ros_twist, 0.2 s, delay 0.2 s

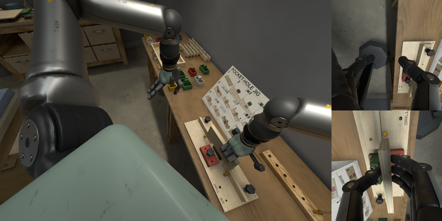R 434 -38 181, 0 -1 -100, -86 51 0, 12, tips 0 -16 144, 23 14 146, 0 14 146, -23 14 146. L 464 345 276, 1 0 -100, 80 -60 1, 44, tips 0 32 145, 23 -100 132, 0 -30 146, -23 -103 129. Base. Head 42 53. Camera 112 53 733, 45 40 -80, 67 -75 0

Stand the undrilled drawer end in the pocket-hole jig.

right_twist: {linear: {x: -0.002, y: 0.000, z: 0.001}, angular: {x: 0.00, y: 0.00, z: 0.00}}
right_gripper: {position: 0.000}
right_thumb: {thumb_x: 0.000, thumb_y: 0.000, thumb_z: 0.000}
right_index: {index_x: 0.000, index_y: 0.000, index_z: 0.000}
right_middle: {middle_x: 0.000, middle_y: 0.000, middle_z: 0.000}
right_ring: {ring_x: 0.000, ring_y: 0.000, ring_z: 0.000}
left_twist: {linear: {x: -0.002, y: 0.000, z: 0.001}, angular: {x: 0.00, y: 0.00, z: 0.00}}
left_gripper: {position: 0.045}
left_thumb: {thumb_x: 0.000, thumb_y: 0.000, thumb_z: 0.000}
left_index: {index_x: 0.000, index_y: 0.000, index_z: 0.000}
left_middle: {middle_x: 0.000, middle_y: 0.000, middle_z: 0.000}
left_ring: {ring_x: 0.000, ring_y: 0.000, ring_z: 0.000}
cmd_vel: {linear: {x: 0.000, y: 0.000}, angular: {z: 0.00}}
head: {pan: 0.00, tilt: 0.00}
